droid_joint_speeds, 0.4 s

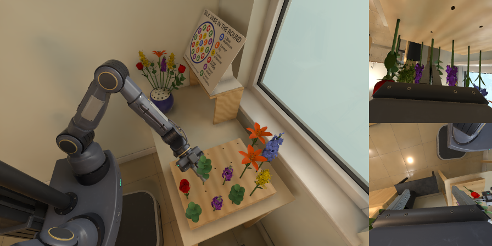R joints 35 -13 19 82 -15 104 -20, 283 -378 408, 0 0 -100, 0 100 0, 110. L joints -12 46 -4 104 -77 -31 32, 554 -40 112, 44 -76 -48, 86 51 -2, 5. Torso joints 518. Base. Camera 458 -298 806, 8 63 -77, 98 -20 -6

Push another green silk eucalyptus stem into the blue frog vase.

[0.00, 0.00, 0.00, -0.01, 0.00, 0.00, 0.00, 0.00, 0.08, -0.36, -0.23, 0.62, 0.93, -0.32, -0.62, 1.00, -0.001, 0.000, 0.000, 0.000]
